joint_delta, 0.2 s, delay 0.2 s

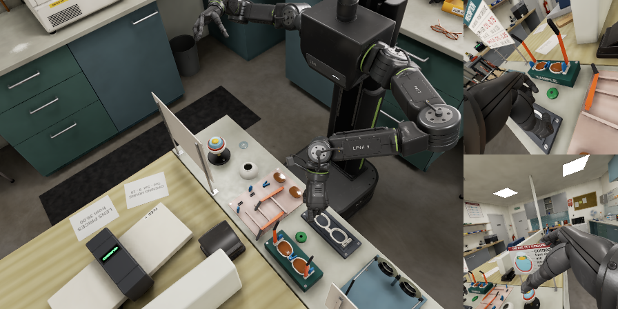R joints 23 72 17 132 87 -48 69, 439 -224 359, 34 84 -42, 90 -17 39, 81, tips 13 -10 103, 18 89 104, 3 90 105, -11 90 102, -24 88 86. L joints 112 62 -120 110 56 -76 113, 550 343 71, 17 -11 -98, -57 -82 0, 30, tips 13 -10 91, 13 -68 92, 5 -37 62, -8 -34 55, -18 -33 50. Torso joints 699. Base. Camera 924 672 1021, -28 -54 -79, -79 59 -13

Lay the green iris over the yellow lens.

R493495504502496498498500 L489545484478482518498499t500500500i500500500m500500500r500500499l500500500 T503 B500500500
